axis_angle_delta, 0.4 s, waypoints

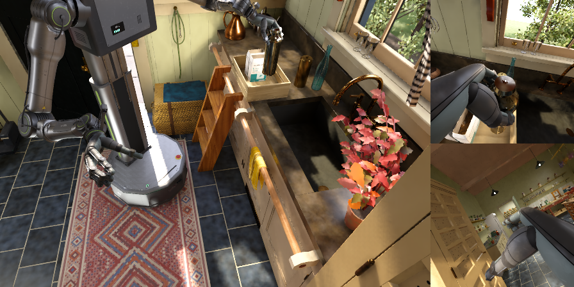R 660 -499 1190, 97 17 -17, 23 -87 44, 114, tips 18 -13 147, 25 124 148, 5 125 149, -15 125 145, -33 123 122. L 594 585 1131, 62 -20 -76, -31 -95 0, 78, tips 18 -11 148, 25 -106 149, 5 -108 149, -15 -101 145, -33 -104 130. Camera 1153 -748 1798, -39 56 -73, 81 58 1

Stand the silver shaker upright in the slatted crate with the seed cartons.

right position: 0.0 0.0 0.0; rotation: 0.56 -0.70 -0.43 0.1
left position: -1.2 -0.4 -2.9; rotation: -0.02 0.00 -1.00 19.1; gripper: 6.4; thumb: 0.1 -3.1 -0.5; index: 0.0 1.7 -0.1; middle: 0.0 1.0 -0.1; ring: 0.1 0.5 0.0; little: 0.0 0.0 0.0
